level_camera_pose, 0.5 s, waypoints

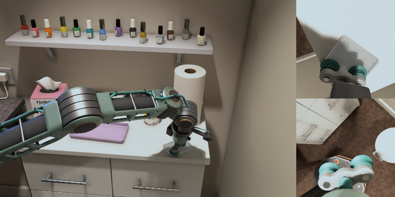R -74 576 312, 5 88 47, 82 23 -52, 40. L 110 683 788, -4 95 31, 58 -23 78, 40. Camera 701, 1 52 85, 100 -1 0
R481644328505588547582523448040 L528671447496595531558477578040

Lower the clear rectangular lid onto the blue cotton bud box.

L527676450496595531558477578040
